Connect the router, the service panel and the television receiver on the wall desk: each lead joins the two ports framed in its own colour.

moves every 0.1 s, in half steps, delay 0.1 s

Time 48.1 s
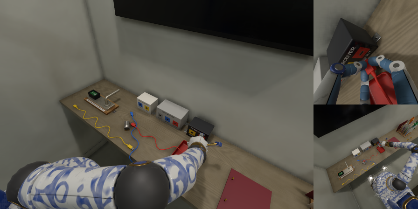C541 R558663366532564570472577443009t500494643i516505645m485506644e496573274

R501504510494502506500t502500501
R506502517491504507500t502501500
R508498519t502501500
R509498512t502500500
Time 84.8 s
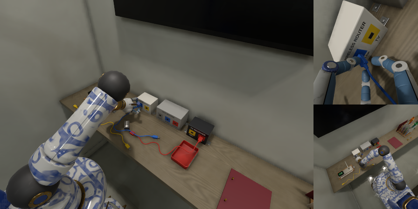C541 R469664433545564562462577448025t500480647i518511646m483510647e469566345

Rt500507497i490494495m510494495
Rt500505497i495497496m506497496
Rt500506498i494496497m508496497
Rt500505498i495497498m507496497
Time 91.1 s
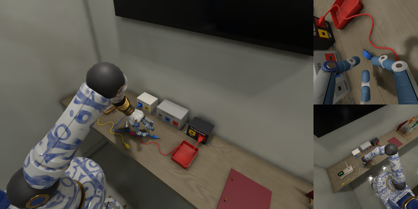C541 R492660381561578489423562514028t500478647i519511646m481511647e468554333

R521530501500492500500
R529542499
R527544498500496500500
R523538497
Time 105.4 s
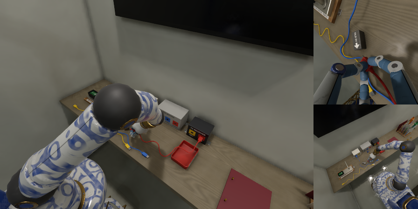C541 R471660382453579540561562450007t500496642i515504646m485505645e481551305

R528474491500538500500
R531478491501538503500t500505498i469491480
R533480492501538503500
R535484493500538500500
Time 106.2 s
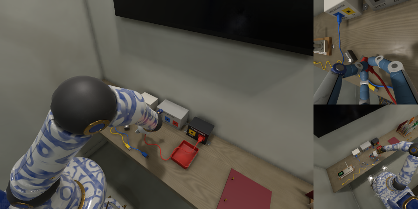C541 R485651379480579559524562425007t500497642i515505646m485505646e472542295

R542500497500538500500t500503499i469492480m531493480
R542504500500538500500t500502499
R543506502503538499500
R541510501503538499500
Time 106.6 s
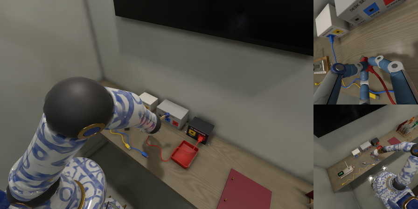C541 R495651379497579562503562422007t500496642i515505646m485505646e472541293

R542512500503538499500t500501500
R540514503504538498500i469493479
R542516504505538499500
R542516504505538499500t500501500e559572456
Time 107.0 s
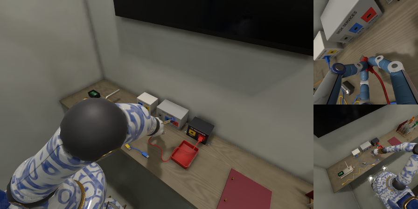C541 R504654380514577562483563425008t500496642i515505646m485505646e480548285

R543518510505538499500i468493479m532493479e554570476
R544520512505538496500t500500501
R548526517505534496500
R551530524505526496500m532494479
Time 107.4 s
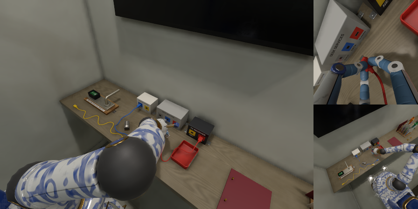C541 R513658381531575558464566434008t500496642i514505646m485505646e491563279

R547526526504516498500
R538518525t500499501
R523508521
R510502511
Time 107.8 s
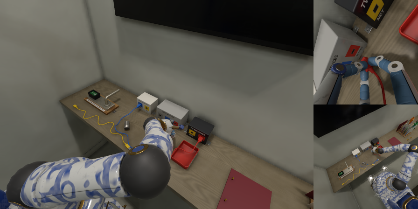C541 R523663386540573556457568441008t500496643i515505646m485505646e497572283

hold
Ri467494478
Rm533494478
R498502503502502497500
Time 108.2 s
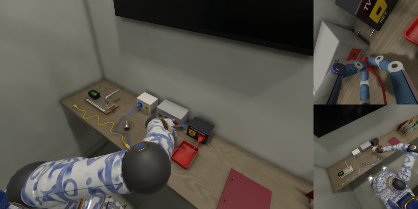C541 R524663388540573556457568441008t500495643i514505646m485505646e497573285

R497502510507502492500
R498502515511502490500
R500500516511502490500
R502500515509502493500
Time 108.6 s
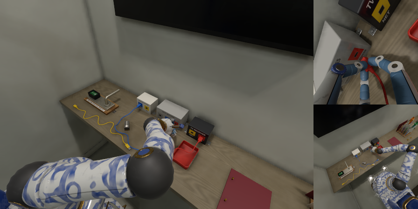C541 R524664389543569558460572444008t500495643i514505646m485505646e499578284

R504500512
R507500509
R507500509
R507500509
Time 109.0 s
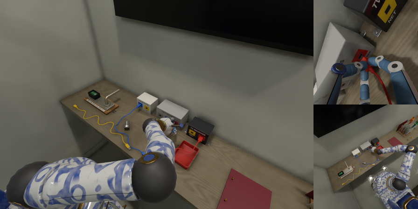C541 R525664392546565560461576447008t500495643i514505646m485505646e501582284

R505500508
R505500508
R507502511
R509502512
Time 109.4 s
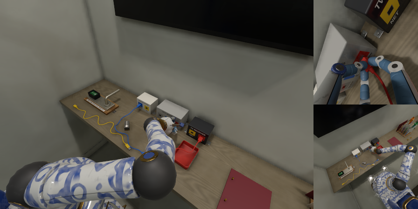C541 R526664394546566560461575447008t500495643i514506646m485506646e501582286

R509502512
R507504511
R507508511
R508510510m532492479
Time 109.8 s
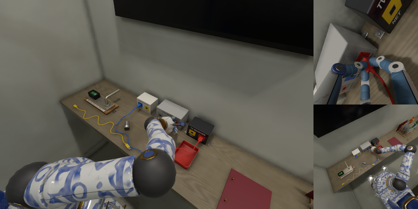C541 R526664394546566560461575447009t500495643i514507646m485507645e501582287

Rt500511492i474486483m526486483
R509504512
R509494512m526487483
R509490512
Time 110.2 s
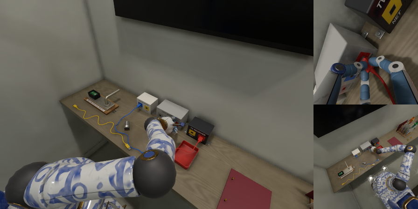C541 R526664395546565560461576447008t500496642i515507646m485506645e501582287

Rt500507496
R505502508i473488482
R505512508m527488483
R507516509
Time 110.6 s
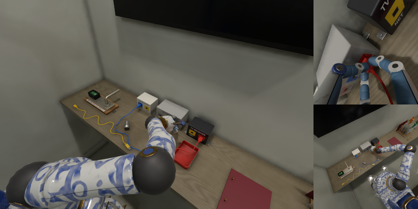C541 R527663395546566560461575447006t500499640i515506646m485505645e501581288

Rt500505497i472488482
R505508510500500500500t500507496i473488483m526488483
R507498511
R507494511
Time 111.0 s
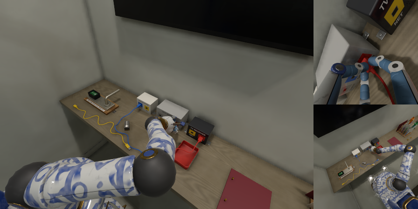C541 R527664395546565560462576447006t500498640i515506646m485505645e501582287

R507496511
R507500511i473487482
R507504511
R503506507t500505497
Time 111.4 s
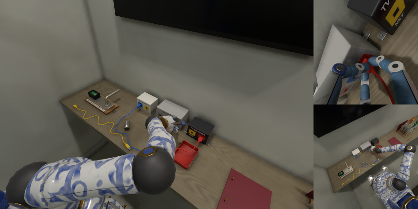C541 R527663396546566560461575447006t500500639i515506646m485506645e501581288

R499504497
R496502495t500506496i473488483e503510488
Rt500508495m526489484
hold
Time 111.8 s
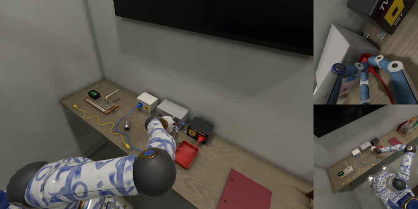C541 R527663395546565560462576447006t500498641i515504646m485504645e501582287

hold
R497500501t500505497i486495493m514495493
R496500502t500500499i499500500m501500500
Rt500499500i501501500m499500500
Rt500498500m499501499
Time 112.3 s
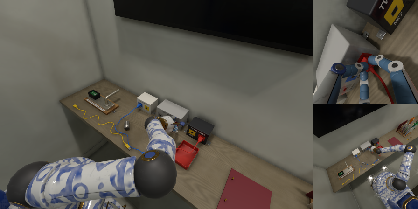C541 R526663395546565560462576447008t500497641i517504647m485505646e501583286

Rt500498500i500501499m498501499
Rt500497500i501502499m497502500
Rt500487503i504506499m494505501
Rt500485505i504508500m496505501
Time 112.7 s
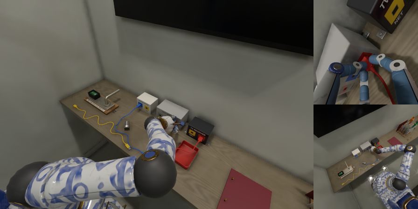C541 R526664395546565560462576447014t500494641i520506646m482506645e501583287

Rt500487504i504508500m498504501
Rt500494503i499502501m502502501
R496488495t500498501i497499499m503500499
R490474489t500504499i489494496m511495495
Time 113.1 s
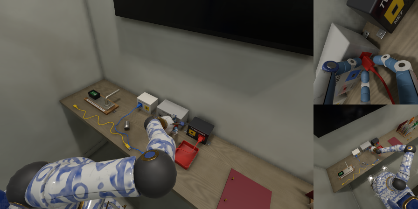C541 R526663395546565560462576447028t500481645i521513646m481511647e501582286

R477460477495500504500t500513494i481489490m519490489
R460450466488500509500t500516492i479487488m521488488
R446452458482504515500t500492504i506503505m491505505
R436458455477510519500
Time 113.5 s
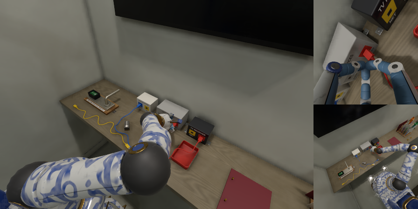C541 R520655389544570557458571444000t500491641i507503639m495503639e497572284

R440470460480520518500i511507506
R449482469485528514500
R459492475488534512500
R462494477491538511500
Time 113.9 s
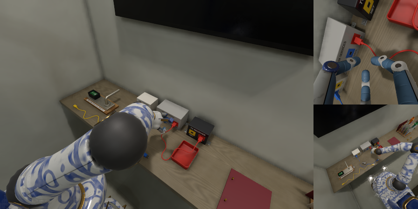C541 R509650381543581541442559444027t500479647i519510647m481510647e486555287

R464496478493540508500
R466498479496540507500e488490532
R465500481497540505500e490494532
R466502479498540503500e489494533
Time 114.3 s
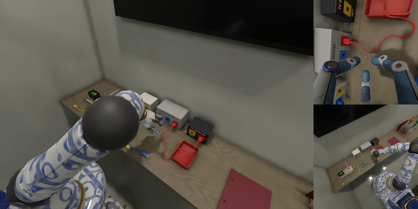C541 R502650376548584525425554461027t500479647i519511647m481511647e482550294

R467502480497540501500e489494538
R467504480498540499500
R467504480500540500500
R467506480500540500500
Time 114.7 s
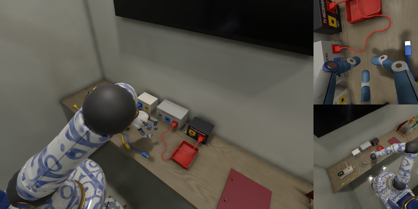C541 R495650371553584510417554483027t500479647i519511647m481511647e480549301

R470506480499540497500
R471508483498540496500
R473508484499540497500e500512539
R474510482499538497500e503516537
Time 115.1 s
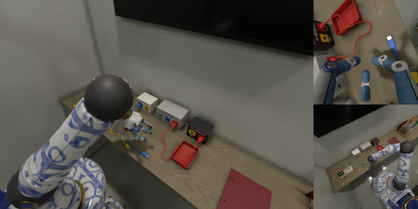C541 R489651367555583495417556508027t500479647i519511647m481511647e477549309

R476510481498538496500
R477510484498540496500
R478512487497540498500
R481514484497538498500
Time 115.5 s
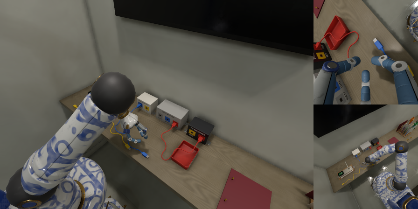C541 R484654363554582479424558530027t500479647i519511647m481511647e477552317

R484516484498536496500
R484518484498530496500e505522526
R488522481498520496500e508522519
R495528481498508496500e508520514
